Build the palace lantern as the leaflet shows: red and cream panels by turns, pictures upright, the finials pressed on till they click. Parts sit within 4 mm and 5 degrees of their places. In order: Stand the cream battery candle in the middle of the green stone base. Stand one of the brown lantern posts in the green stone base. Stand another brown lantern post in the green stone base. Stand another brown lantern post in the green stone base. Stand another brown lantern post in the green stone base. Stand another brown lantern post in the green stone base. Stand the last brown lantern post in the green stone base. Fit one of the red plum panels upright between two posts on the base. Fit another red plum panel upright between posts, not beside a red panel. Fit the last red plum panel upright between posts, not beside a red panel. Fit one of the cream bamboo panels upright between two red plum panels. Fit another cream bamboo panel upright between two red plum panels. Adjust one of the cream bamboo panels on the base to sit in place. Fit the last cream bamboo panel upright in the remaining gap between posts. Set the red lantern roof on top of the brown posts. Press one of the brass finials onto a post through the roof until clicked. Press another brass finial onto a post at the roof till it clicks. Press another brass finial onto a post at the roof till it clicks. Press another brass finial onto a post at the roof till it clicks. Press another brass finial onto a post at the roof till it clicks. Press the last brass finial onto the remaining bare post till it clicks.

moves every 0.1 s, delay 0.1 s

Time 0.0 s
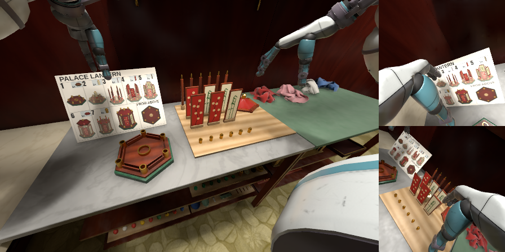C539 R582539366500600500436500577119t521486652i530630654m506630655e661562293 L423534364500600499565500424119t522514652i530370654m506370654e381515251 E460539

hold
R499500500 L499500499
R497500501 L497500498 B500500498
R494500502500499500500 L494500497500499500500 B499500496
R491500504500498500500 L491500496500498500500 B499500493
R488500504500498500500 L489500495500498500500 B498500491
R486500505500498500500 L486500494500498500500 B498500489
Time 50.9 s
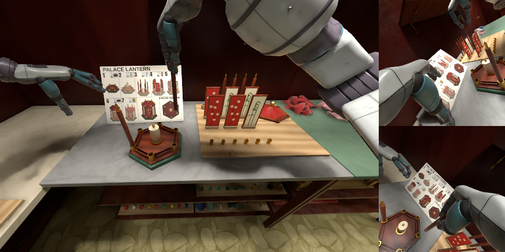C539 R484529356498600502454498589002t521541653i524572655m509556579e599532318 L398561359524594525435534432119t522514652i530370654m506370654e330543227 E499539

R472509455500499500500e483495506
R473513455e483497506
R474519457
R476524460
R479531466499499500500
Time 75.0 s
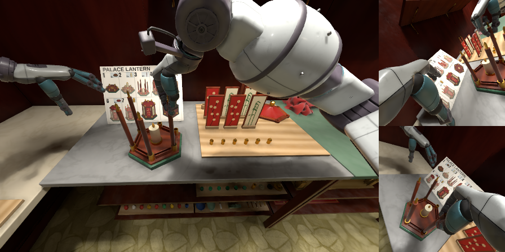C539 R484554335499600499444500583002t523542653i525572655m509556579e607544315 L398560359524594525435534432119t522514652i530370654m506370654e330543227 E499539

hold
R500503500
R500498500
R500494500
R500494500
R500497500
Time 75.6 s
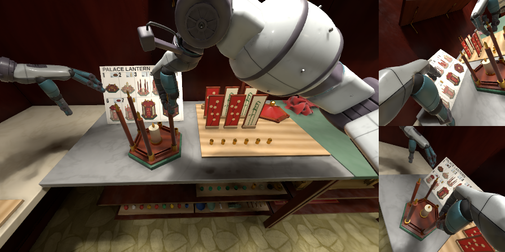C539 R484553335499600499444500583001t523542653i525572655m509556579e606543315 L398560359524594525435534432119t522514652i530370654m506370654e330543227 E499539

hold
hold
R499501501
R498503502
R498504501
R499504500
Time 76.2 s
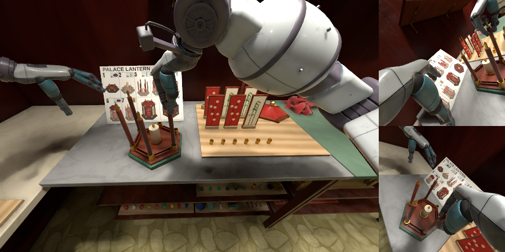C539 R484553335499600499444500583001t523542653i525572655m509556579e606543315 L398560359524594525435534432119t522514652i530370654m506370654e330543227 E499539

R500505500
R500506500
R500504500
hold
hold
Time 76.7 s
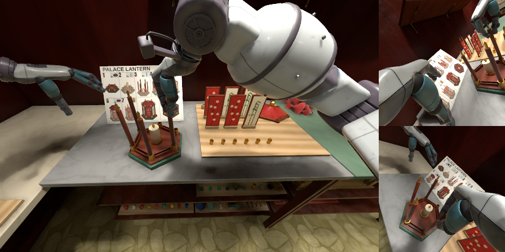C539 R483556335499600499444500583001t523542653i525572655m509556579e606545315 L398560359524594525435534432119t522514652i530370654m506370654e330543227 E499539

R502505499501500502500t500513496
R504511497502500503500
R504513497
R502511498501500501500t501509497i501490496
R501508499t500503499i500496499
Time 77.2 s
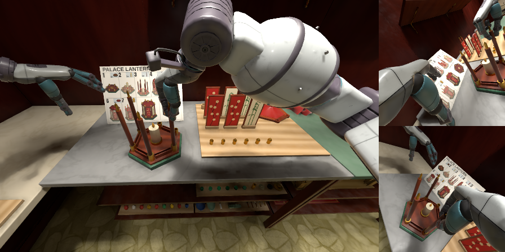C539 R484560334496600501444497583001t522542653i525572655m509556579e609548314 L398560359524594525435534432119t522514652i530370654m506370654e329543227 E499539

R500505500t501500500i500501500
R500503500t500499500
Ri500501500
Rt500499500
R500498500t500499500i500501500e502496500
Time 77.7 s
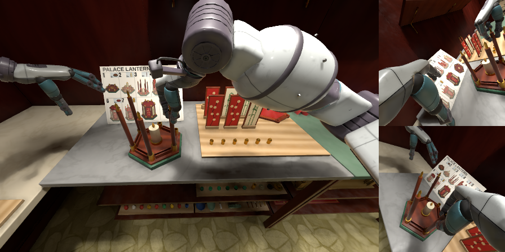C539 R485562334496600501444497583005t522540653i524574655m509556579e610550313 L398560359524594525435534432119t522514652i530370654m506370654e330543227 E499539

R500489500t500495500i500505500m500500501e500490501
R500479500t499494500i499507499m500497505e499485502
R500470500t500496500m500499509
R500465500t500499500i499503500m500499509
R501461502t500501500m500500503
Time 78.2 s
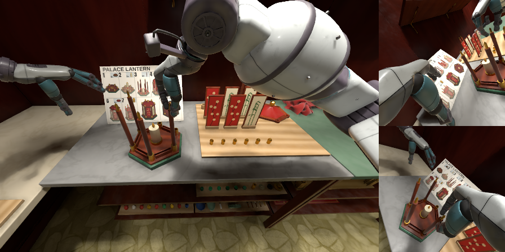C539 R485552334496600502444496583012t522535653i523581654m509554586e609544314 L398560359524594525435534432119t522514652i530370654m506370654e330543227 E499539

R504459505500502500500m500500503
R512458514499504499500i500499500m499500503
R521460524499506499500
R530469532499508499500m500501503e510481493
R535480536499508499500m500501502e517488490
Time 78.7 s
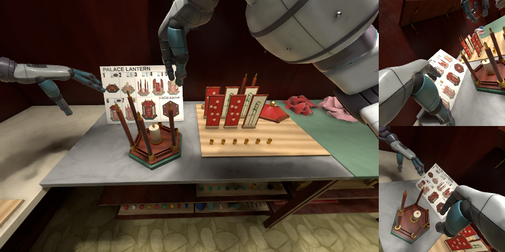C539 R491530342497600500450498586011t522535653i523581655m508553591e607532314 L398560359524594525435534432119t522514652i530370654m506370654e330543227 E499539

R538491538500506499500
R540499539500504499500
R540505539
R540507539500502499500
R540508539501502499500
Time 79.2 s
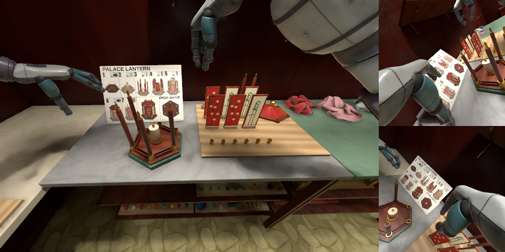C539 R512528363498600499457500590012t522535653i523581655m508554593e617532309 L398560359524594525435534432119t522514652i530370654m506370654e330543227 E499539

R539508538501502500500e518507488
R540509538
R540509538500501499500
R540510538500502499500
R539510538
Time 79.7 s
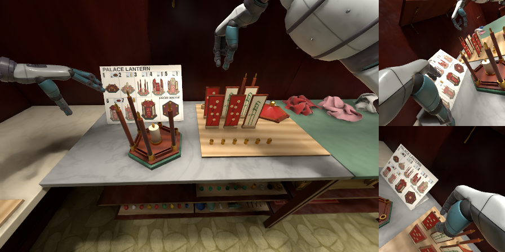C539 R534532384499600498459501591012t522535653i523581655m508554593e625536304 L398560359524594525435534432119t522514652i530370654m506370654e329543227 E499539

R539510538501501500500
R540510538501501500500e505503496
R540510538501502499500e503501497
R539510538e499499501
R538511538
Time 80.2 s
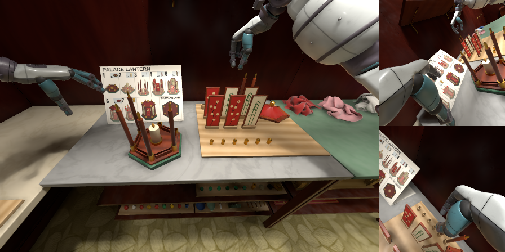C539 R556538404499600498462501592012t522535653i523581655m508554593e627539302 L398560359524594525435534432119t522514652i530370654m506370654e329543227 E499539

R538512537501501500500
R536512535501502500500
R532512531
R522511522
R512510512
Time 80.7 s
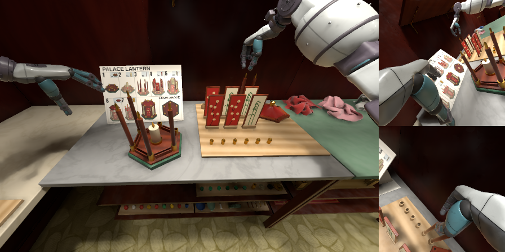C539 R575544423499600498463501593012t522535653i523581655m508554593e623539305 L398560359523594525435534432119t522514652i530370654m506370654e329543227 E499539

R504506505
hold
hold
R500500500
R500502500
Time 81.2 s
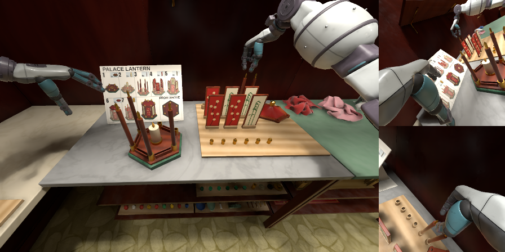C539 R577546425499600499463501593012t522535653i523581655m508554593e623540306 L398560359524594525435534432119t522514652i530370654m506370654e330543227 E499539

R500507500
R500514500
R500522500500500499500e506508495
R500527500
R499529500
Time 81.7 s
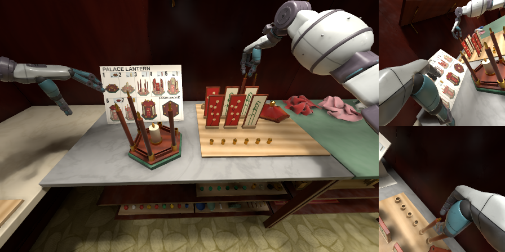C539 R577554425500600499463501593012t522535653i523581655m508554593e624543304 L398560359524594525435534432119t522514652i530370654m506370654e330543227 E499539

R499529500t500501500i500499500
R500522501t499504500i500495500
R500515500
R500508500t500504500i501495500
Rt500504500i500495500
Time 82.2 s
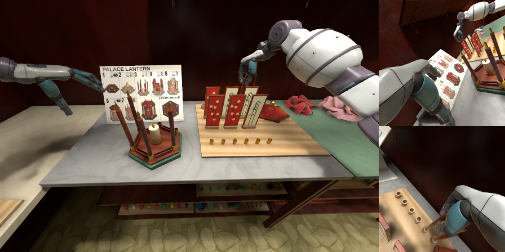C539 R577566425500600499463501593006t521539653i524577655m508554593e626549303 L398560359524594525435534432119t522514652i530370654m506370654e330543227 E499539

Rt500504500i500495500
R500500500t500499500i500499500
Rt501504498i501495498m500500499
Rt501510497i502490497m500499496
Rt501514496i502487496
Ri502488496m500500496
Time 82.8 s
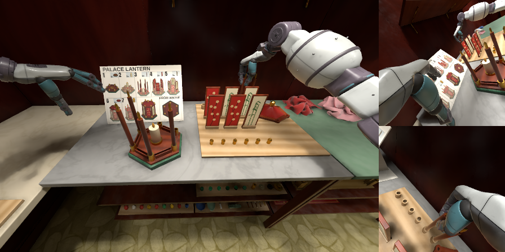C539 R577566425500600499463501593002t521541653i524573655m508554590e626550303 L398560359524594525435534432119t522514652i530370654m506370654e330543227 E499539

Rt501514496i502487495m500500496
Rm500500496
R500498500t502514496i502488496m500500496
R500490500m500500496
R500480500
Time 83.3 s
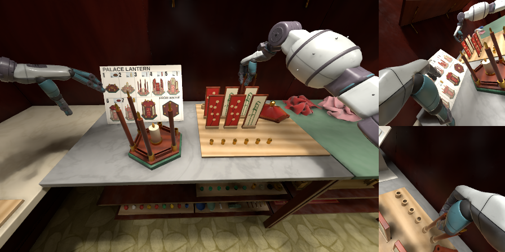C539 R577565425500600499463501593001t521542653i524572654m508554584e626550303 L398560359524594525435534432119t522514652i530370654m506370654e330543227 E499539

R500471499m500500496
R498465499e495480504
R490459497500499500500
R480458493500498500500m500502498
R467465489500497499500
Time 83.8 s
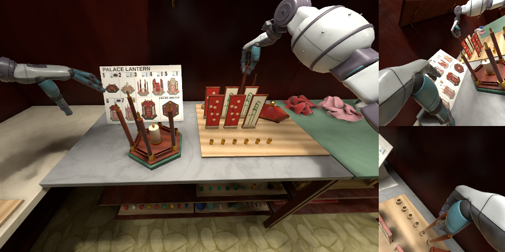C539 R574548424500600499462501593001t521542653i525573655m509554580e623541305 L398560359524594525435534432119t522514652i530370654m506370654e329543227 E499539

R459472486500496499500
R452481485500496500500e488490508
R450487484500495501500
R449491484499494501500
R449493484499494500500
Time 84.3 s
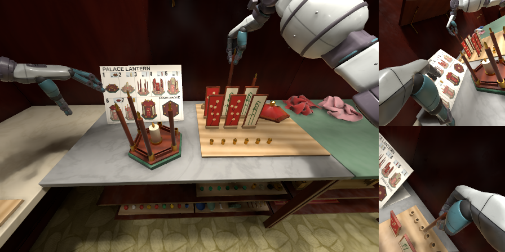C539 R550536416500600500455500589002t521542653i525573655m509556578e617535309 L398560359524594525435534432119t522514652i530370654m506370654e330543227 E499539

R449495484500493500500e484496509
R448496484500492501500
R449496482500491501500
R450498481500491501500
R451498478500491501500
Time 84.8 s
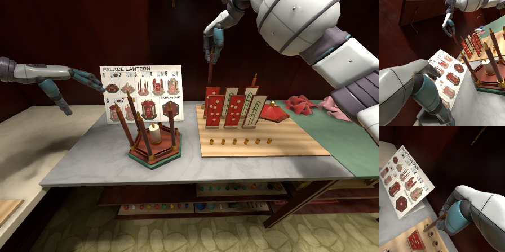C539 R522533407500600500443500582002t521542653i525573655m509556578e607535315 L398560359524594525435534432119t522514652i530370654m506370654e330543227 E499539

R452498476499492501500e484498507
R453498473499492500500
R454497471500492500500
R455499470500493501500
R456501470500493501500
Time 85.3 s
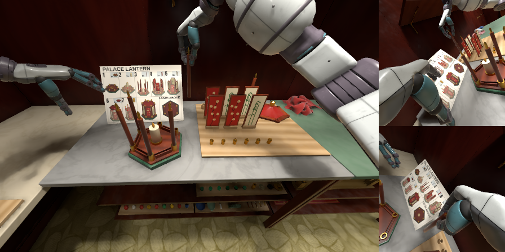C539 R497532392500600500431500572002t521542653i525573655m509556578e598534319 L398560359524594525435534432119t522514652i530370654m506370654e330543227 E499539

R457504470500493501500e483502506
R457507469499492501500e482503506
R458513470499491501500e482508506
R460521471500491501500e483513506
R467529477500491500500e487520504
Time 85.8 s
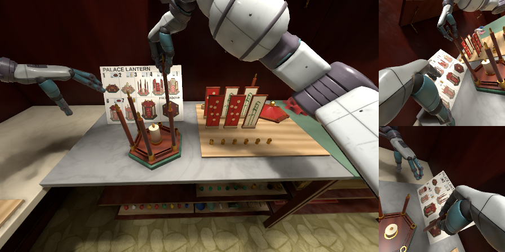C539 R473537376499600500421499561002t521542653i525573655m509556578e588537323 L398560359524594525435534432119t522514652i530370654m506370654e330543227 E499539

R475535483499492500500e492522502
R486531490499494501500
R494523496
R499512499500499501500t503513496
hold
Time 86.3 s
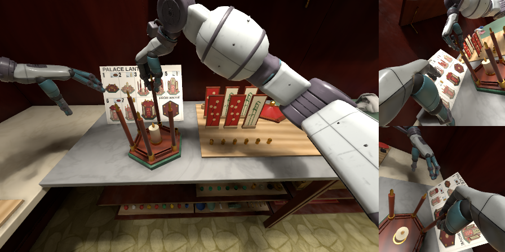C539 R464552369499600499415499553002t521542653i525573655m509556578e584546323 L398560359524594525435534432119t522514652i530370654m506370654e330543227 E499539

hold
R500500500
hold
R501502502
R501503503
R500504502
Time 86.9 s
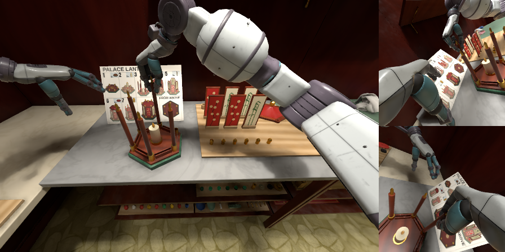C539 R464552370498600499415499553002t522542653i525573655m509556578e584547323 L398560359524594525435534432119t522514652i530370654m506370654e330543227 E499539

R500505501
R500506500
R500506500
hold
R500501500
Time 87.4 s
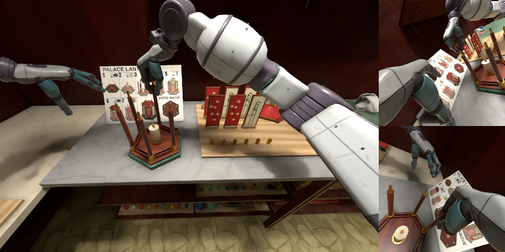C539 R464555370498600499415499553002t522542653i525573655m509556578e585549323 L398560359524594525435534432119t522514652i530370654m506370654e330543227 E499539

hold
hold
R500505499
R500511498501500499500
R499513499
R499511499501500500500t502510498i501490497
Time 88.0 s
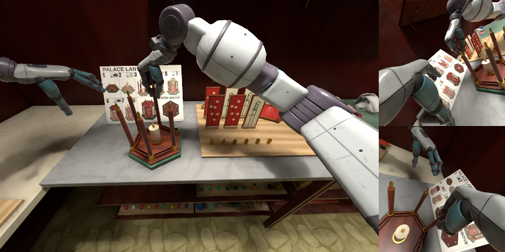C539 R464559370499600500415499553002t522542653i525573655m509556578e585551323 L398560359524594525435534432119t522514652i530370654m506370654e330543227 E499539

R500508499t500503499i500497499
R500505500t500499500i500501500
hold
R500501500t500499500
Ri500501500
R500498500
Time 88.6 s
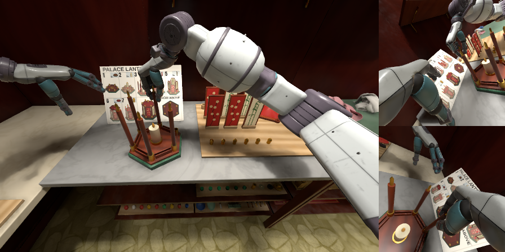C539 R464562370499600501415499553005t522540653i524575655m509556578e586553322 L398560359524594525435534432119t522514652i530370654m506370654e330543227 E499539

R500490500t500496500i499505500m500500501
R500480500t500495500i499505500m500501504
R500472500m500498508e495480503
R500468500m500498510e495477503
R501465500m500499506
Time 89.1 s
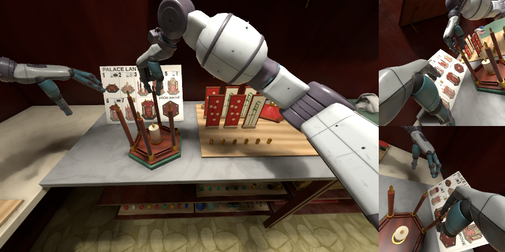C539 R464552370499600501415499553012t522535653i523580655m509555584e584548323 L398560359524594525435534432119t522514652i530370654m506370654e330543227 E499539

R503465501m500501504
R511462504500502500500m500500503
R522462507500504500500m500500503
R534467511500505500500
R543474514500505500500m500500502e522485493
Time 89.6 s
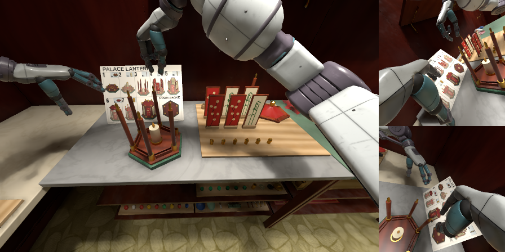C539 R471532372499600501417499556012t522535653i523580655m509555591e584537323 L398560359524594525435534432119t522514652i530370654m506370654e330543227 E499539

R548482517499506500500e529489490
R549487517500507500500
R549492517500507499500
R549494517500506499500
R550497517500506499500
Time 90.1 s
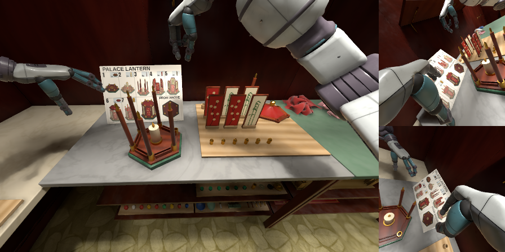C539 R496524381499600501424499565012t522535653i523580655m509554593e598532318 L398560359524594525435534432119t522514652i530370654m506370654e330543227 E499539

R551499518500507499500e527499487
R550501517499507500500e527499486
R550502517499508500500
R550504517500509499500
R550504516500509499500
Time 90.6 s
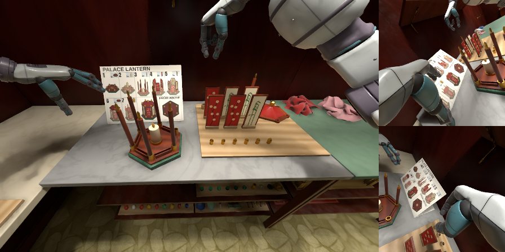C539 R524525390499600500434500575012t522535653i523580655m509554593e612533312 L398560359524594525435534432119t522514652i530370654m506370654e330543227 E499539

R550503516500509499500
R551503517500510499500e520499487
R550503517500511499500e519499486
R550504518500511500500e516500488
R548505521500509500500e512500491
